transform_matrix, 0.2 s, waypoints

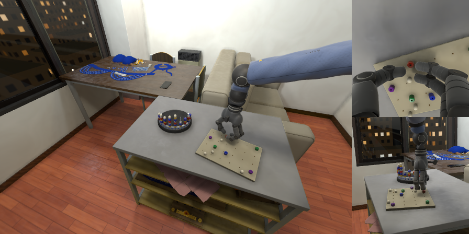R 753 -224 36, 1 -1 -100, -74 -67 0, 18, tips 0 -21 159, 15 20 160, -15 19 160. Base. Camera 142 3 623, 79 8 -61, 9 -100 0
matrix: 0.671 -0.742 0.010 0.753 -0.742 -0.671 -0.006 -0.224 0.011 -0.003 -1.000 0.036; gripper: 0.018; thumb: 0.000 -0.021 0.159; index: 0.015 0.020 0.160; middle: -0.015 0.019 0.160
base: 0.000 0.000 0.000

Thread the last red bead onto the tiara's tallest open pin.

matrix: 0.674 -0.739 0.009 0.753 -0.739 -0.674 -0.006 -0.224 0.010 -0.003 -1.000 0.026; middle: -0.015 0.020 0.160
